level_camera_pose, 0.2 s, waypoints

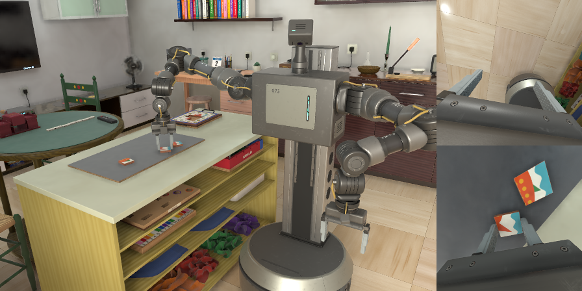R -269 606 1656, 0 100 0, 99 0 16, 49. L 365 689 978, 0 100 0, -83 0 56, 110. Base. Camera 1375, -1 34 94, 100 3 0
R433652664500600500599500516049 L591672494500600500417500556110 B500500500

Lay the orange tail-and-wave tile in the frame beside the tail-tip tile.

R433651664500600500599500516040
